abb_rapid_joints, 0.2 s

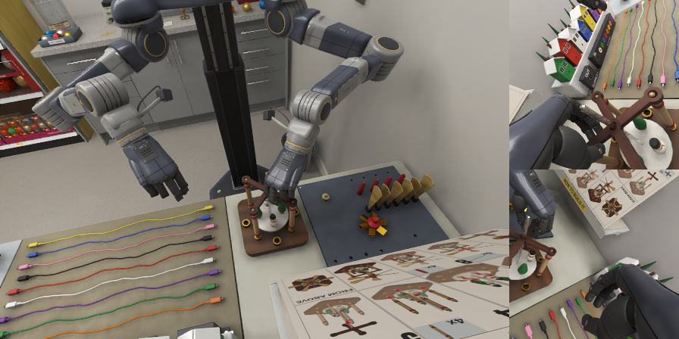R joints 53 76 -71 103 71 -75 14, 512 -172 268, 0 0 -100, 86 51 0, 17, tips 15 31 124, 24 63 126, 6 63 125, -10 40 66, -21 39 60. L joints 41 75 -90 94 70 -52 5, 527 68 173, 5 0 -100, -65 76 -4, 9, tips 14 -34 124, 23 -59 125, 6 -57 125, -10 -43 56, -22 -42 51. Torso joints 617. Base. Camera 883 -16 708, -65 5 -76, 19 98 -9
T_ROB_R: MoveAbsJ [53.5,76.1,-71.1,102.9,70.7,-75.0,14.3], vmax, fine, tool0;
T_ROB_R: g_MoveTo 16.7;
T_ROB_R: Set_thumb [15.2,31.1,124.3];
T_ROB_R: Set_index [23.8,63.1,125.5];
T_ROB_R: Set_middle [5.7,62.6,124.9];
T_ROB_R: Set_ring [-9.8,40.3,66.0];
T_ROB_R: Set_little [-21.4,38.8,59.5];
T_ROB_L: MoveAbsJ [41.0,75.4,-90.1,94.0,70.3,-52.0,4.6], vmax, fine, tool0;
T_ROB_L: g_MoveTo 8.6;
T_ROB_L: Set_thumb [14.2,-34.1,124.4];
T_ROB_L: Set_index [23.0,-58.6,125.0];
T_ROB_L: Set_middle [5.9,-56.8,124.9];
T_ROB_L: Set_ring [-10.4,-42.7,55.8];
T_ROB_L: Set_little [-22.0,-41.9,51.3];
Set_torso [616.7];
Set_base [0.0,0.0,0.0];

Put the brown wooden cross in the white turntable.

T_ROB_R: MoveAbsJ [53.4,76.1,-71.1,102.9,70.8,-75.0,14.2], vmax, fine, tool0;
T_ROB_R: g_MoveTo 16.5;
T_ROB_R: Set_thumb [15.3,30.9,124.3];
T_ROB_R: Set_middle [5.7,62.5,124.9];
T_ROB_R: Set_ring [-9.9,40.3,66.1];
T_ROB_R: Set_little [-21.0,39.2,59.5];
T_ROB_L: MoveAbsJ [40.7,75.3,-90.1,93.8,70.4,-52.1,4.6], vmax, fine, tool0;
T_ROB_L: g_MoveTo 0.0;
T_ROB_L: Set_thumb [13.2,-44.1,121.4];
T_ROB_L: Set_index [23.0,-55.6,124.0];
T_ROB_L: Set_middle [5.9,-50.8,121.9];
T_ROB_L: Set_ring [-10.7,-42.2,56.2];
T_ROB_L: Set_little [-21.6,-41.9,51.3];
Set_base [-0.2,-0.1,0.0];
